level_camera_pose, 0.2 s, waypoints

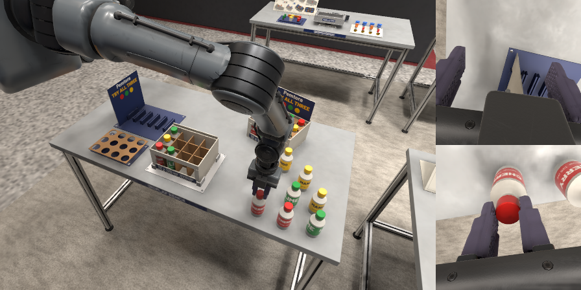R 149 709 525, 0 100 0, 91 0 -42, 27. L -409 541 1312, 4 100 5, 93 -2 -36, 94. Base. Camera 826, 1 68 73, 100 -1 0
R537677381500600500591500458027 L398635578504600505593498464094 B500500500

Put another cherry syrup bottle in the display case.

R537677381500600500591500458000
